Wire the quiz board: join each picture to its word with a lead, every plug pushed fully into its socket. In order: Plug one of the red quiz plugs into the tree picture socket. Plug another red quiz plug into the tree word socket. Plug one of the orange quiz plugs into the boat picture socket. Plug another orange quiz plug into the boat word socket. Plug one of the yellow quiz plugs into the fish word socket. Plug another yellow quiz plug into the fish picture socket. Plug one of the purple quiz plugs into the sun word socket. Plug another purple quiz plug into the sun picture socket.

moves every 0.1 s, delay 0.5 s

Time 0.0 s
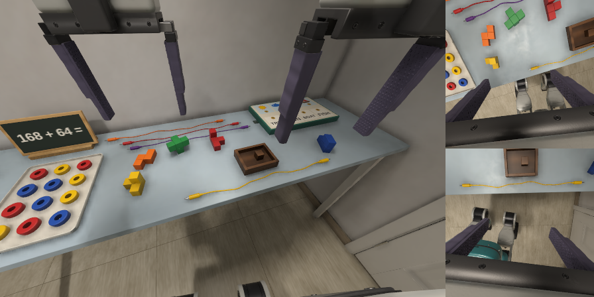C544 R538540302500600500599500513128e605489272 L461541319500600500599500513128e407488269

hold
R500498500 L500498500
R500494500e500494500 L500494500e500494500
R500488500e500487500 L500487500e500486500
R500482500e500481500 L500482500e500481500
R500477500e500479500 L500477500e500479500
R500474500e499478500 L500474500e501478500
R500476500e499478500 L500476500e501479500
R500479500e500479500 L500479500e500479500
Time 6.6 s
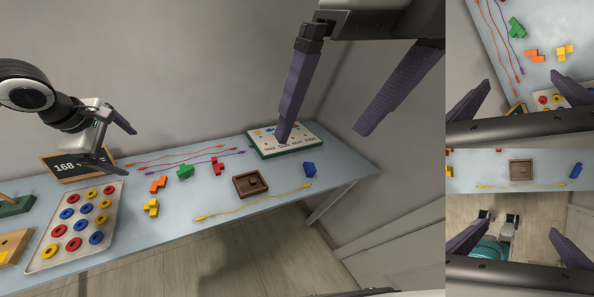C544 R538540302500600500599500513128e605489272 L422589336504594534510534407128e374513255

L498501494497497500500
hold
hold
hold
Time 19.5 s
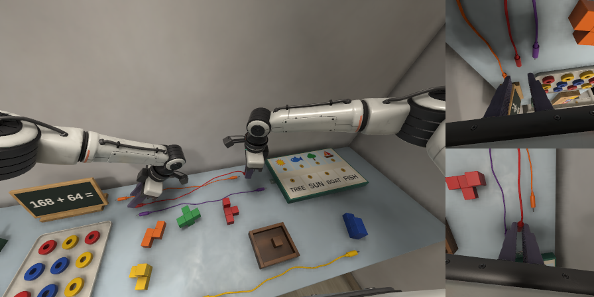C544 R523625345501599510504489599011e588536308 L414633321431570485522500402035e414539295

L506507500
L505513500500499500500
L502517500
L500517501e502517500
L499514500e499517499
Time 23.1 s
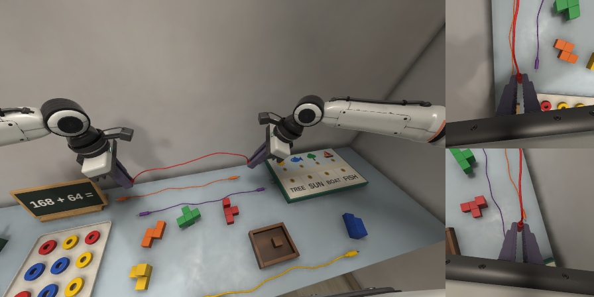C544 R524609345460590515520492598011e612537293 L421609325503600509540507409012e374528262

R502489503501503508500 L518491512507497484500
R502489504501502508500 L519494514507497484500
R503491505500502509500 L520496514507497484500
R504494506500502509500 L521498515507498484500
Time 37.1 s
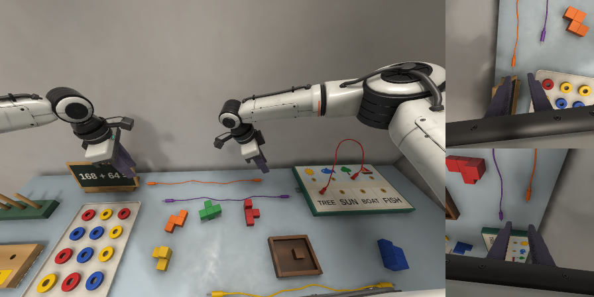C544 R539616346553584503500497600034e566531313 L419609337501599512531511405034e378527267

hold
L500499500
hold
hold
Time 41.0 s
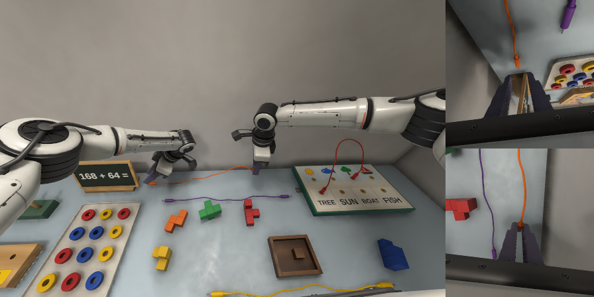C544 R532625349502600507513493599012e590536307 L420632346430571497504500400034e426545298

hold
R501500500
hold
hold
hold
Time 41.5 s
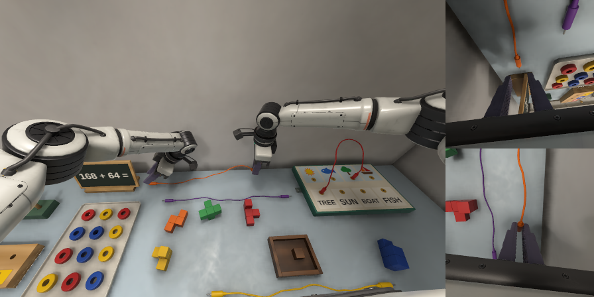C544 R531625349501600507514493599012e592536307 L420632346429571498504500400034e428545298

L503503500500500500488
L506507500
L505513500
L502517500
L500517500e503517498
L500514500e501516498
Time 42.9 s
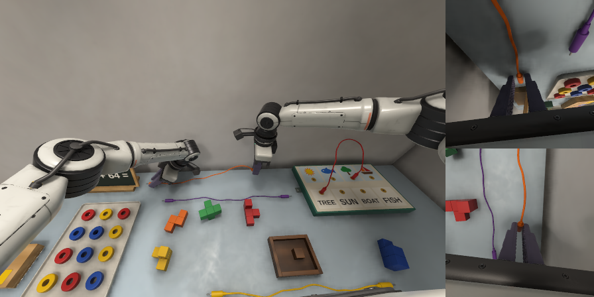C544 R532625349501600507514493599012e592536306 L422642346429571497504500400022e431554297

hold
L500503501
hold
hold
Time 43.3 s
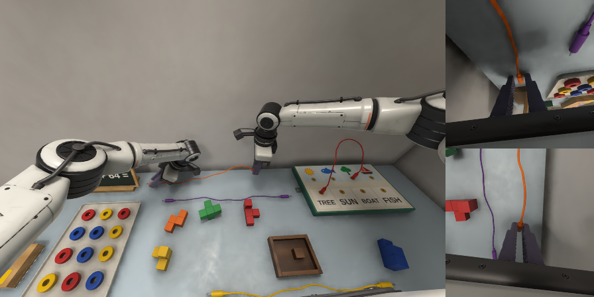C544 R532625349501600507514493599012e592536307 L422642347429570497504500400022e432555297

hold
R500496501501500503500 L500492496502499493500
R499491501501501507500 L499481491504497488500
R499488499501502509500 L498475490505496485500
R500489499501501509500 L500478492504495484500
R500490500501501509500 L501480494504495483500
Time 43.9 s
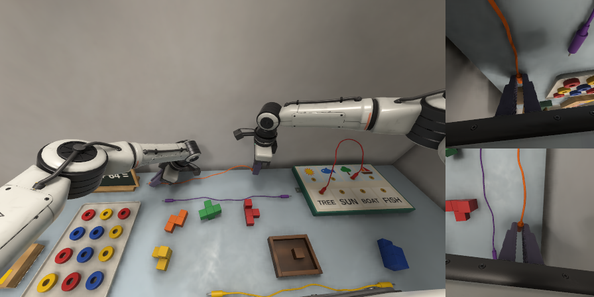C544 R532625349501600507514493599012e592536307 L422642346429570497504500400012e432555297

R499490500501502508500 L501480495505495483500
R499489500501502508500 L500480496505495483500
R499489500501501509500 L501480497505495483500e467486480
R500490500501501509500 L502481497505496484500
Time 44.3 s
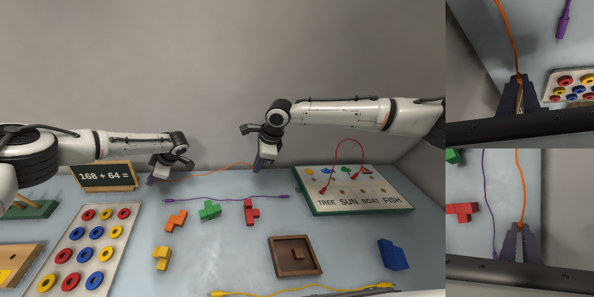C544 R532621349491599509516493598012e598536304 L422634343443582500508505400012e417545296

R499490500501502508500 L503481498505496484500
R499489500501501508500 L503481498505495483500
R499489500501501508500 L503481499505495483500
R498490500501502509500 L504481500505496483500
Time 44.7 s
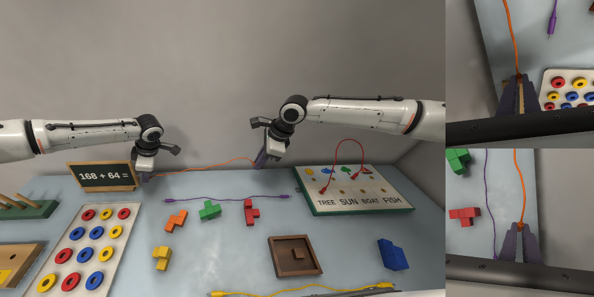C544 R531616349479597511519493598012e605536299 L422626341466594503518509402012e399537288

R499490500501502509500e511500489 L505481500505496483500
R499489500501501509500 L505481501505496483500
R498489500501501508500 L507481501505496484500
R498490500501501508500 L508483501505495484500
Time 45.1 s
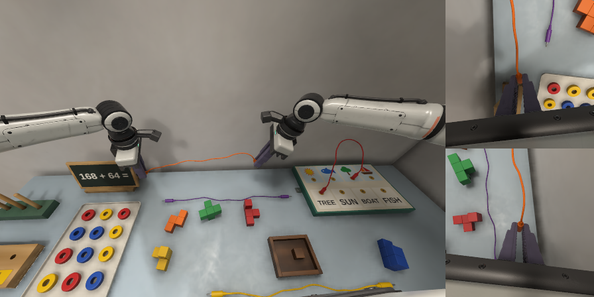C544 R531611349466593513522494597012e611537294 L423617340490599509528512405012e386534278

R498490500501501509500 L510483501505495483500
R498490501501502509500 L512484501505496483500
R498489501501502508500 L514485500505496483500
R497489501501501508500 L517488499505496483500
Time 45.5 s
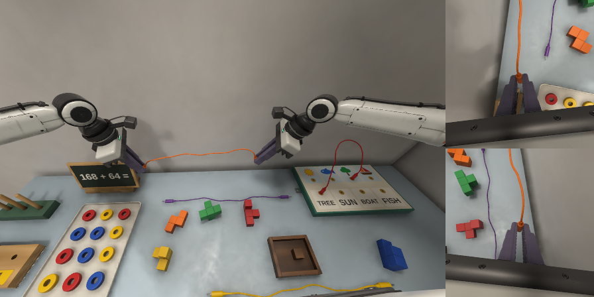C544 R530608349455588515525496597012e616538289 L426609340515597517536511407012e376535267

R496490500501501509500 L519490499505496483500
R495492501501502509500 L521495497505496483500
R494494502501502508500 L520499496505496484500
R496497502501501505500 L512500497504497490500
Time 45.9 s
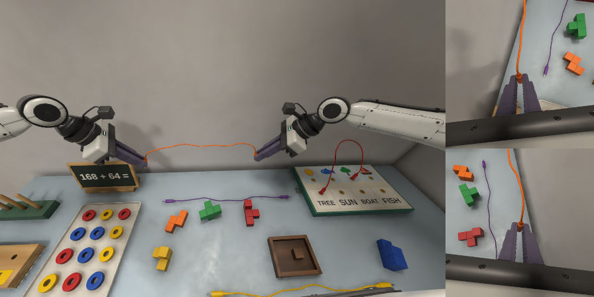C544 R529603349444581518528498596012e620540285 L431602340537589526545507411012e370538258

hold
hold
hold
B499500500
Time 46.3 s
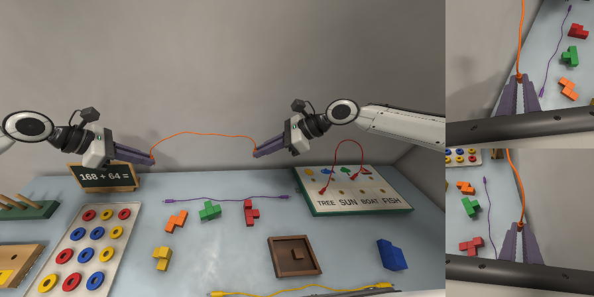C544 R527599350435573521530500595012e622542281 L439598339556575536552501415012e367542250

B492500500
B480500500
B465500500
B453500500
B445500501
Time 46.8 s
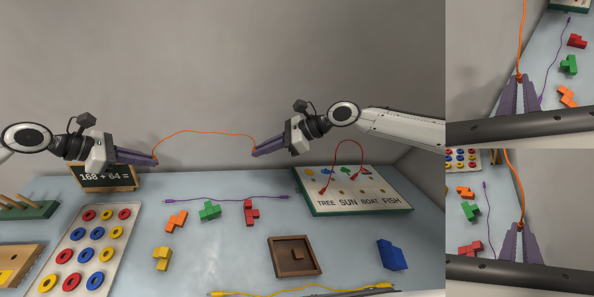C544 R527598350433571522530500595012e623542280 L441598339560570538554500416012e366544247

B442500501
B442500501
B446500500
B454500500
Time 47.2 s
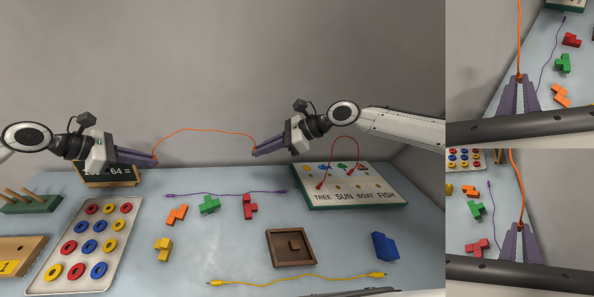C544 R527599350433571521530500595012e623542280 L441599339560570538554500416012e366543246

B465500500
B479500500
hold
B500500495
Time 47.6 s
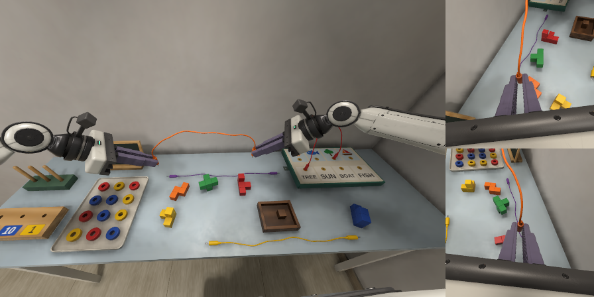C544 R527598350433571522530500595012e623542280 L441598339560570538554500416012e366544247

B501500487
B500500477
R501499499500500500500 B500500469
L501500501 B500500461
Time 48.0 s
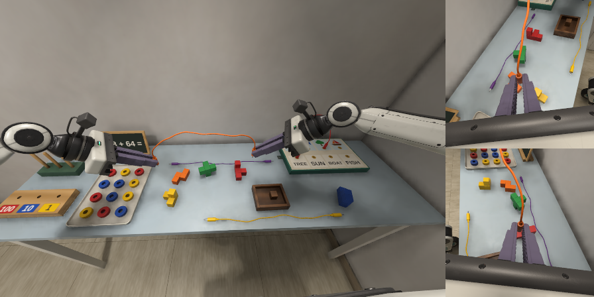C544 R527598350433571522531500595012e623543281 L441598339560570539554501416012e366544247

B500500453
B499500445
R501500500 B499500439
L501500500 B500500434
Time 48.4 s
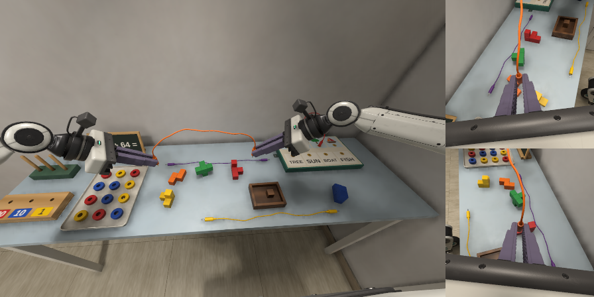C544 R527598350433571522530500595012e623542280 L441598339560570538554500416012e366544247

B500500430
B500500426
R501500499 B500500423
B500500421
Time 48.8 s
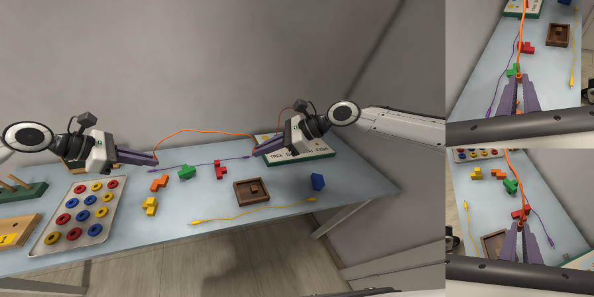C544 R527598350433571521530500595012e623542280 L441598339560570538554500416012e366544247

B500500420
B500500420
B500500421
B500500423
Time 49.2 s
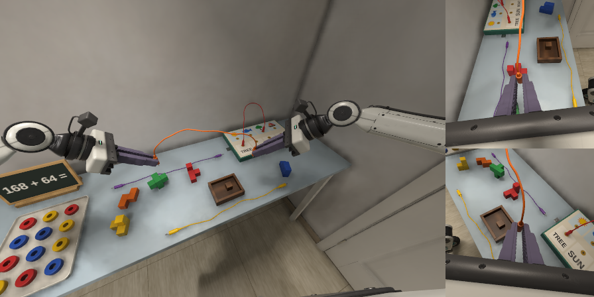C544 R527598350433571521530500595012e623542280 L442598339560570538554500416012e366544247

B500500427
B500500431
R499500500 B500500436
B500500442
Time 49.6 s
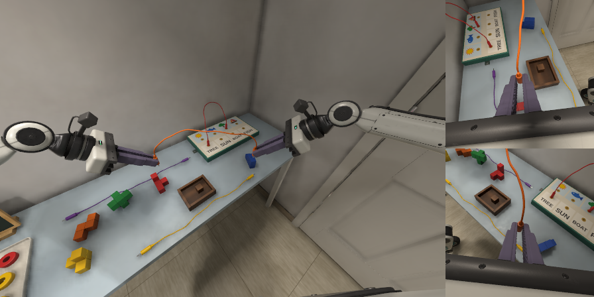C544 R527598350433571521530500595012e623542280 L441598339560570538554500416012e366544247

B500500449
B500500456
L499500499 B500500464
R499500500 B500500472
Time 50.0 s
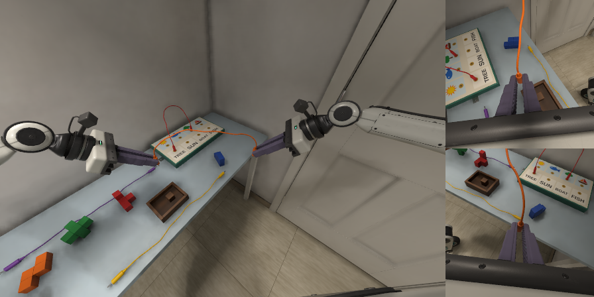C544 R527598350433571521530500595012e623542280 L441598339560571538554500416012e366544247

B500500480
B500500489
R499500500 L499500500 B502500500
B509500513
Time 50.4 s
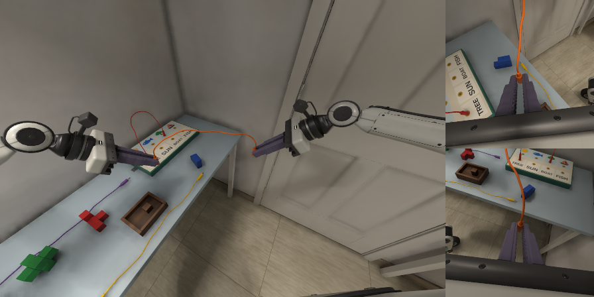C544 R527598350433571521530500595011e623542280 L441598339560571538554500416012e366544247

R499500501 B520500527
R498501502 L499501501 B531501541
L499501501 B540502553
L498500500 B546503562
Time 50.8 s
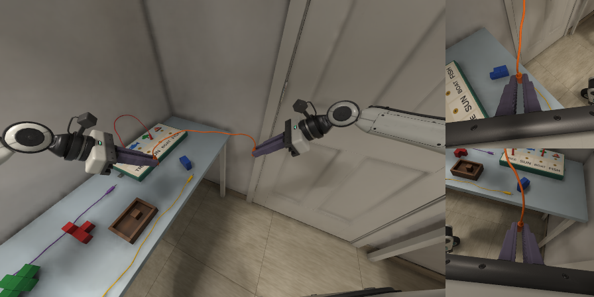C544 R527598350433571521530500595011e623542280 L441598339560570538554500416012e366544247

B549503568
B551503570
R499500500 B550503569
B547503564
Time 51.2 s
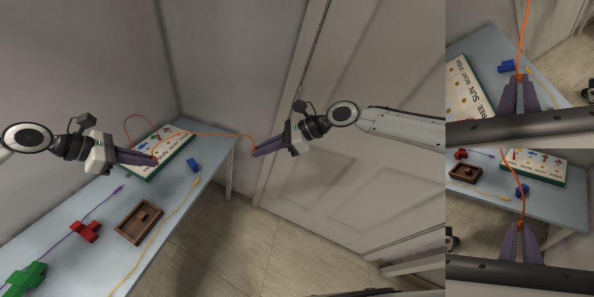C544 R526598350433571522530500595011e622542281 L441598339560570539554501416012e365544247

B541503556
R501499499 B533502545
B523501533
L501500499 B512500518
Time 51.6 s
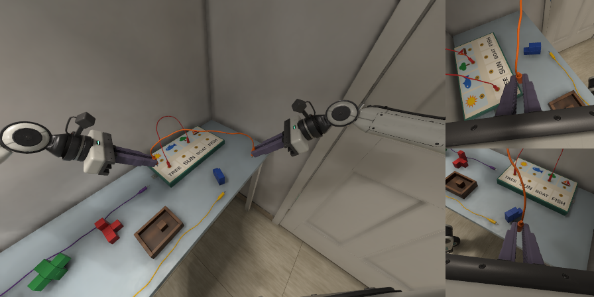C544 R526598350433571521530500595011e622542281 L441598339560570538554501416012e365544246

R502499499 L502499499
L502499500
R501499499 L501499500
hold
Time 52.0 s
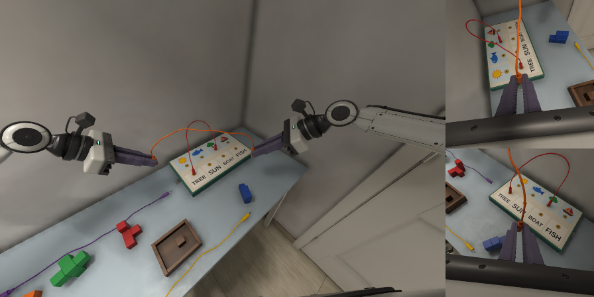C544 R526599350433571521530500595012e623542280 L441598339560570538554500416012e366544246

hold
hold
hold
hold
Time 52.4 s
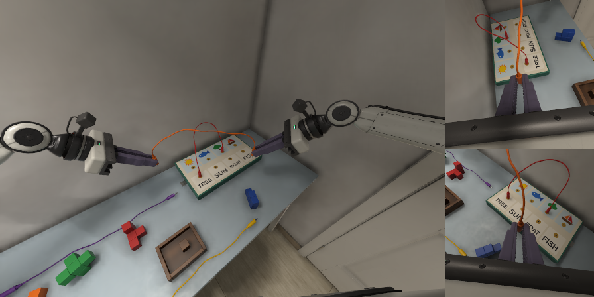C544 R527598350433571521530500595012e622542281 L441598339560570538554500416012e366544247

R498504517500506500500 L521504508500494500500
R495508535500511500500 L543508517500489500500
R495511541500513500500 L552509520500487500500
R495510541500513500500 L551508519500487500500
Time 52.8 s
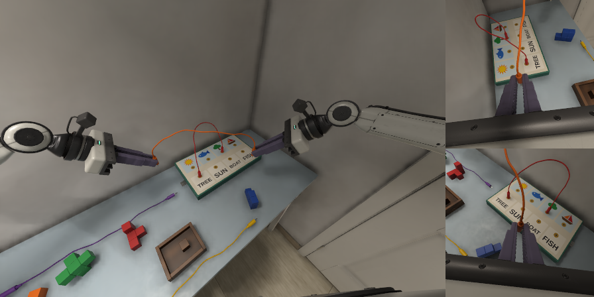C544 R527598350433571521530500595012e623542280 L441598339560570538554500416012e366544247

R495509539501513500500e481499521 L550507518500487499500
R495511539501514500500 L550508519500487499500e533507543
R495511540501514500500 L549509520500487499500e537511541
R495513539500513500500 L548510520501486499500e543516539
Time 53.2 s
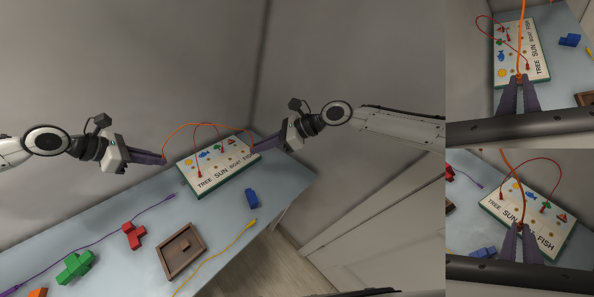C544 R526600358435571527538500593012e620543284 L450600343556571543560500420012e368544253

R495517537500513500500 L547514520501486499500
R495520534500513500500 L545518520500487500500
R494525528501513500500 L536528518500487500500
R494530522501512500500 L527537518500487500500
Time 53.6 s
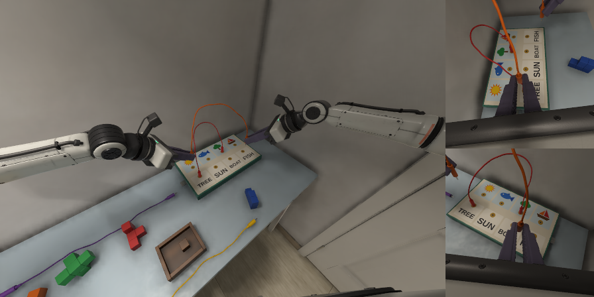C544 R523604375441571539555500583011e612543293 L473604351547571553575500433012e380545272

R494532515500509500500 L520538524500491499500e539523509
R493529512500505500500 L515532531500496500500e534514507
R492521512 L511521531e529507506
R491513511500501500500 L509510527
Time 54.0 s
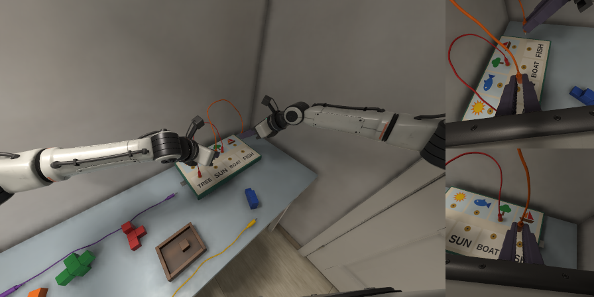C544 R521612391449571549570501571011e601545301 L494610359536570561586500449012e401553288

R494505507 L504503516
hold
hold
L499500500
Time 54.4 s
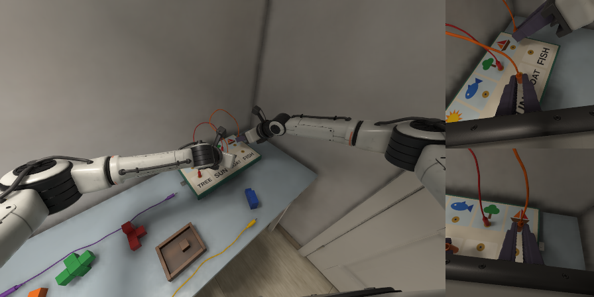C544 R518624399456570556579501561011e591551306 L504625370528570565592499461012e419563293

hold
hold
hold
hold
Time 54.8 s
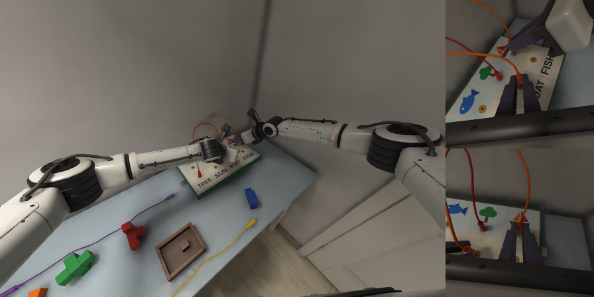C544 R515628402457570556580501560011e586554308 L507627377528570565592500461012e426563294

hold
hold
hold
R500504500501500499500 L500506499
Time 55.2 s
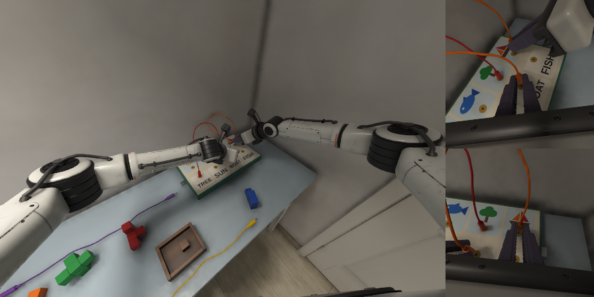C544 R515628402457570556580501560011e586554308 L507627377528570565592500461012e426563294

R500506501 L500510498499500500500
R500506501501500500500 L500509499
R500505500 L500505500
R500506500 L500506500
R500507500 L500508500
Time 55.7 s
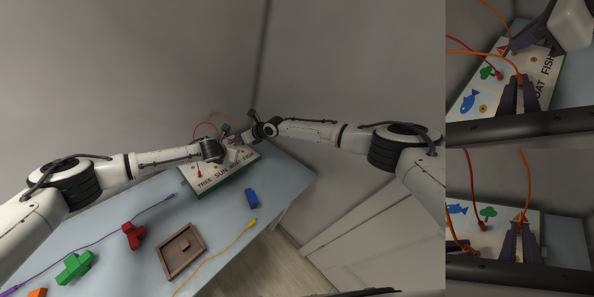C544 R515628402457570556580501560011e586554308 L507627377528570565592500461012e426563294

R501512499499500499500 L499511499499500500500
R502519498498500498500 L498517498498499501500
R503524497497500497500 L498520498497499502500
R503526495496500496500 L497522497
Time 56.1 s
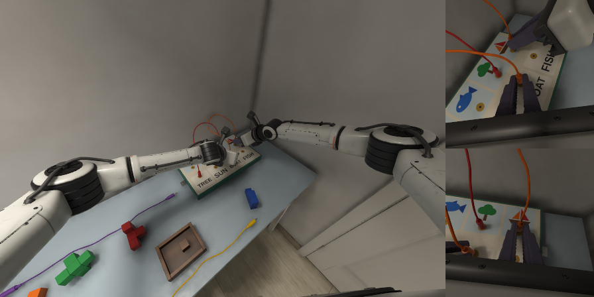C544 R515630403457570557580499560011e586555308 L507631377528571565592499461012e427565294

R504527495 L497522497495500502500
R504524495495500497500
hold
hold
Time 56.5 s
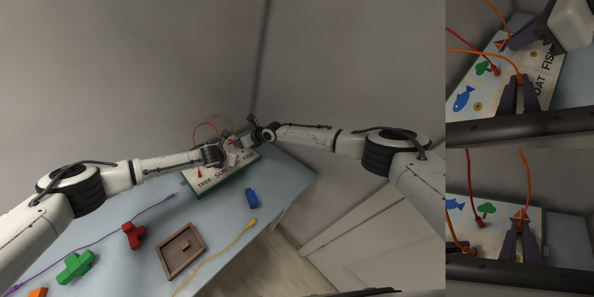C544 R515633403457569558580499560012e585557308 L507633378528570566592499461012e428567294

R502513497497500498500e497498502 L498510499497500501500
R501505499498500499513 L499503500498500500512
R501503500498500499500 L500501500
L500501500498500500500
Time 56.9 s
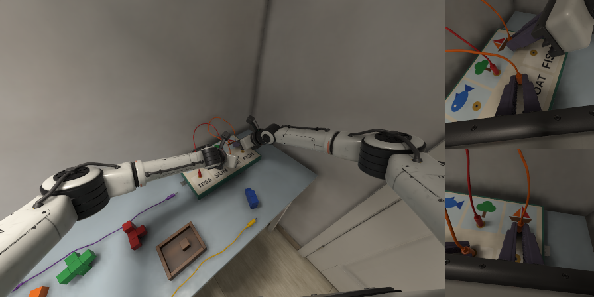C543 R515634404457569558580499560012e584559309 L507634378528570566592500461012e428568294

hold
R500499500
R500499500
R501497498 L499498498
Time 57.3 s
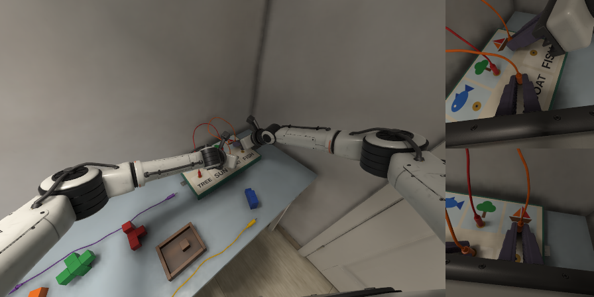C544 R515634403457569558580499560012e584557308 L507634377528570566592499461012e428568293

R506483492 L494489488e485493500
R512469485500499499500 L489478476e473489499
R512466482500495495500 L486472469e468488496
R510472483499491490500 L484472468e469486495
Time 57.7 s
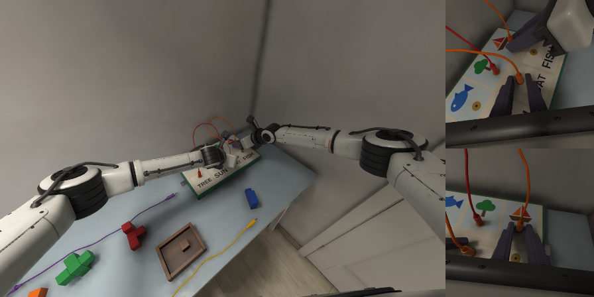C544 R515635403457570557580499560025e584557308 L507635377528571565592499461024e428568293

R509477485498488487500 L479472469497503502500
R509479484497487486510 L475474469494506505510
R509480482497487486500 L472476470493507506500
R508483480498487486500 L469479470492507506500
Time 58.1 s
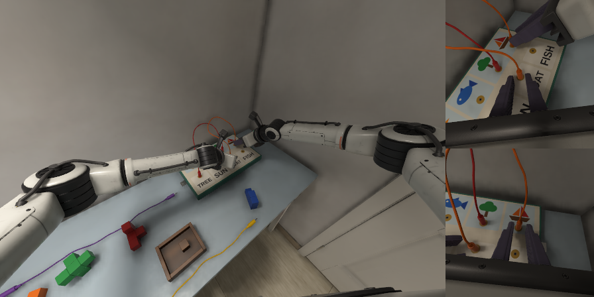C544 R518627399458570557579499561025e590552306 L505629372528571565592499461024e421565292

R508487479498488486500e502480498 L466484469492507506500
R510490477497488486500 L464488468492507506500
R510491476497487486500 L463491468492507506500
R510492476498487486500 L464492468492508506500
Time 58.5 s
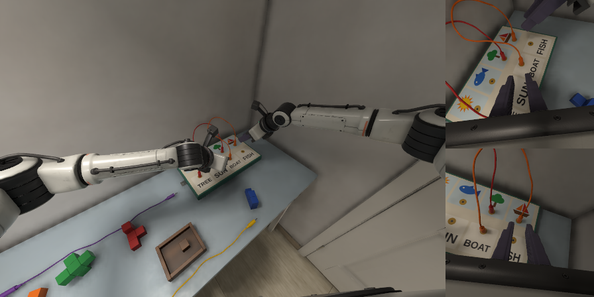C544 R522616392462579549567487573025e596542305 L496617358528574561590500457024e407557290

R509493477498488486500 L463493467492508506500e473482476
R509494476497488486500 L463494467492507506500
R509494476497487486500 L462495467492507506500
R509494476498487485500 L462495467492507506500
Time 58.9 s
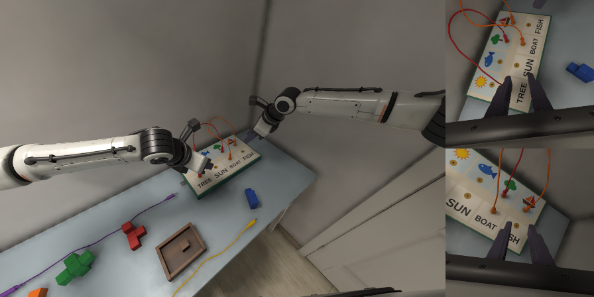C544 R526609383472587540548477585035e597534304 L481610344527583549585503448034e393547283

R509494476498488485500 L462496466492507506500
R509494476498488486500e495484499 L462496466492508507500
R509495476497487486500e495485499 L462496466492508507500
R509495476497487486500 L462497467492507506500
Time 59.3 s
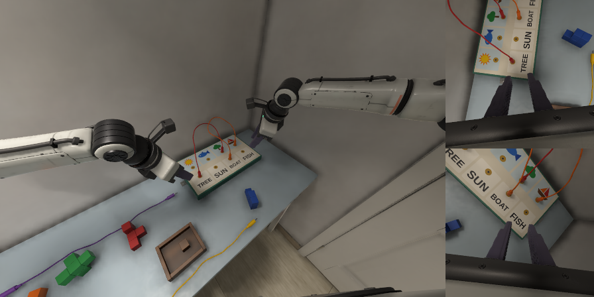C544 R531606372484593533525472593035e598528303 L465606330525590537579504438034e381541273

R508495476498488486500 L462497467492507506500
R508495476498488486500 L462496466492507506500
R509496475497488486500 L462496467492507507500
R508496477498489487500 L465496469492507506500
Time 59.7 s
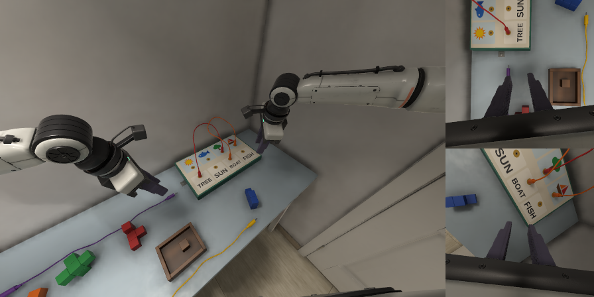C544 R535603361500596528500472596035e597523302 L448604315520595524571503429034e371538259

R505498487499493492500 L479498481495505504500
R502499496499498497500 L492500494
hold
hold
